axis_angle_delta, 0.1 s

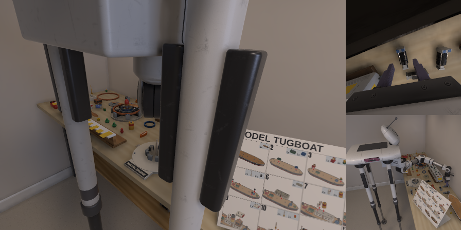R 811 -19 66, 0 0 -100, -14 -99 0, 50. Base. Camera -39 -220 501, 75 52 -41, 60 -80 8

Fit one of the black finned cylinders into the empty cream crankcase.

position: 0.1 0.0 -0.5; rotation: -0.51 0.48 0.72 0.4
base: 0.0 0.0 0.0
